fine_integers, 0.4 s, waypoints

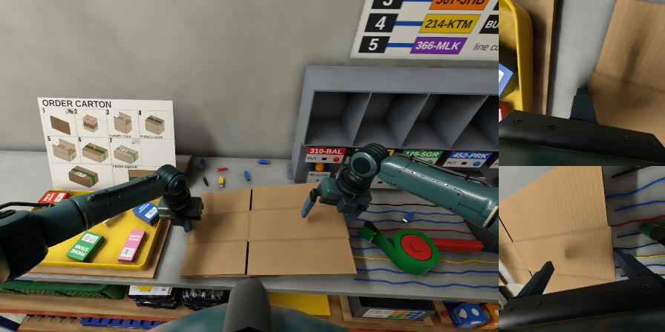R 488 -205 105, 2 21 -98, -6 -98 -21, 110. L 512 182 12, 0 -3 -100, -6 -100 3, 0. Base. Head 0 44. Camera 111 0 655, 72 0 -70, 0 -100 0
48819,-20470,10517,-29257,837,-137,11000,51167,18238,1229,31133,-910,-49,0,0,0,0,-10,7689

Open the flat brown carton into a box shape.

48640,-21704,15734,-29056,358,-69,11000,49877,12525,1437,28833,-564,-68,29,1,-15,-3,-3,7687
